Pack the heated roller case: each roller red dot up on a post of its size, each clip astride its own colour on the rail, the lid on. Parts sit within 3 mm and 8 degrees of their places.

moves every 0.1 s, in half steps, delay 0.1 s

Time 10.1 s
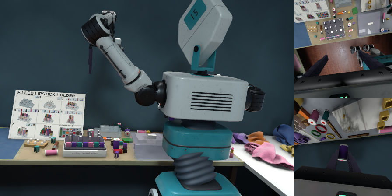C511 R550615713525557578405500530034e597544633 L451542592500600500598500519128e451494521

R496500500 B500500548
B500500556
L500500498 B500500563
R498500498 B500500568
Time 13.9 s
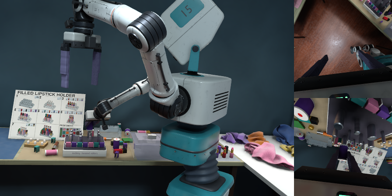C511 R427624650461557573412500453034e515551626 L446542494500600500554500584128e499494443

R500538500
R500530498
R500524500500500500512
R500516500
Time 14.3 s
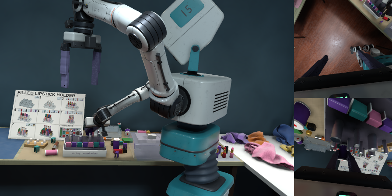C511 R427632650461556573412500453034e515558625 L446542494500600500554500584128e499494443

R500510500
hold
hold
hold
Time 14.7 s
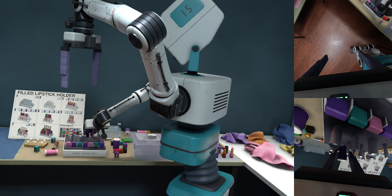C511 R427635650461557573412500453046e515560624 L446542494500600500554500584128e499494443

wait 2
R500472500
R502442500
R516418502498508498500
R540412507494518496500e509434522 Le502500500
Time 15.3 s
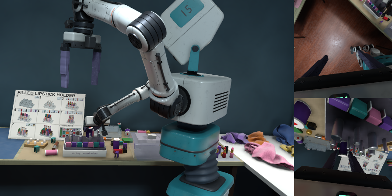C511 R427629650461556573412500453046e515556627 L446542494500600500554500584128e499494443

R580442512488536496500e513450526
R618482517482554495500e515474528
R634502518480562495500
R638504516480564495500
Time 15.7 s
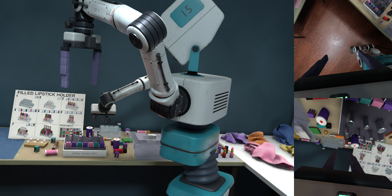C511 R444616652482564575403499477046e518545633 L446542494500600500554500584128e499494443

R638506514480564499500
R636506512480564501500
R636506510480564503500e556482560
R634504510480564505500e562462556
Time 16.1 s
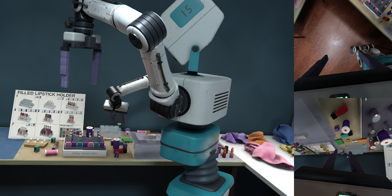C511 R473617656515575565403499524046e527544645 L446542494500600500554500584128e499494443

R632502508480566507500e574466558
R630504506482566509500e590482563
R628504508484564512500
R626504508486564514500
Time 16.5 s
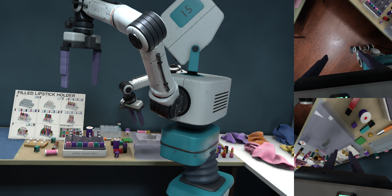C511 R502617658535585541425499566046e545538659 L446542494500600500554500584128e499494443

R624508508488564516500
R622512507489564518500
R622514507491564518500
R620516509493564518500
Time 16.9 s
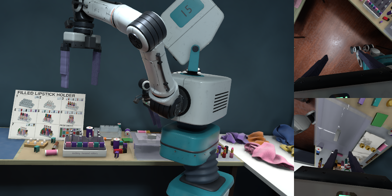C511 R529619660536592515464499593046e576540670 L446543494500600500554500584128e499494443

R618520509497562518500
R618522511499562518500
R616524513501562518500
R614524515503562518500
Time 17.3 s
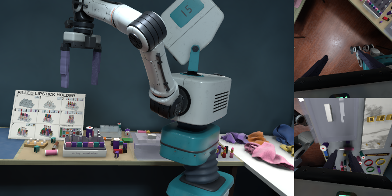C511 R556623662523597498511500599046e614548666 L446542494500600500554500584128e499494443

R614526517507562518500e637548388
R614528517510560516500e618550373
R604528517510554512500
R586524514510546510500
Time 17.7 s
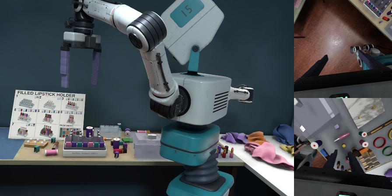C511 R581629666507600495556500583046e646559641 L446542494500600500554500584128e499494443

R558520510508530506500
R532516507504516502500
R514510504
hold
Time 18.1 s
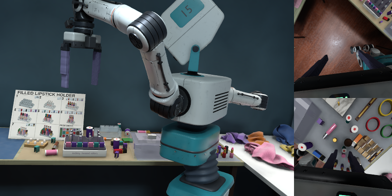C511 R595633669500600499574501567046e656562625 L446542493500600500554500584128e499494443

hold
hold
hold
R500518502502500500500e498506500
R498536504e496508504
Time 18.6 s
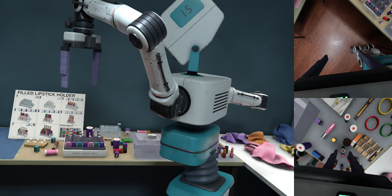C511 R595634669500600500575500566046e656562625 L446542494500600500554500584128e499494443

R498544504e496506506
R500542502500500500460e496500508
R502528500500500500460e498504502
R500512500500500500460e500502500
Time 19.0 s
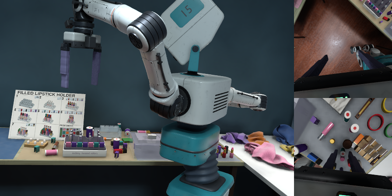C511 R595642670500600500575500566046e655563626 L446542494500600500554500584128e499494443

R500504500502500500460
R500502500500500500478
hold
hold
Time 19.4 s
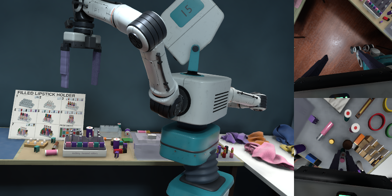C511 R595644670500600501575499566021e655563626 L446543493500600500554500584128e499494443

hold
hold
R500476500
R500446500
R498418500e502500496
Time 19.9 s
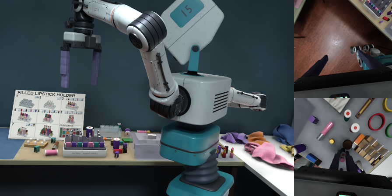C511 R595642670500600500575500566021e655563626 L446542494500600500554500584128e499494443

R490402504e496500510
R458414517e477492551
R423436532498498500500e455480589
R401458543e435474606
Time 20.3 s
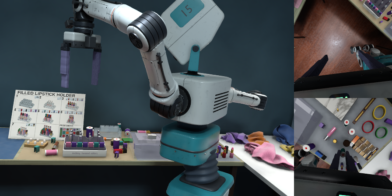C511 R591623671500600501575500566021e653562630 L446542493500600500554500584128e499494443

R393472545500498500500e421466604
R391476547502498500500e417464592
R391476547
R389476547
